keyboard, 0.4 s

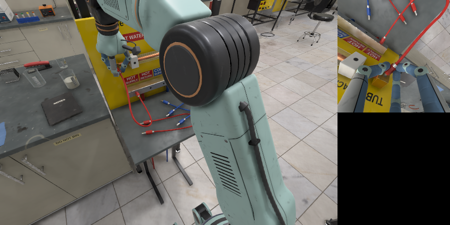R -192 299 501, -10 98 16, -80 1 -60, 10, tips 0 -17 147, 10 8 144, -2 9 142. Base. Head -31 46. Camera 1463, 0 72 69, 100 0 0

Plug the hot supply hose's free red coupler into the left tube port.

> d2 s2 z3 thumb 0 4 -3 index -4 -3 -4 middle 4 -2 -4
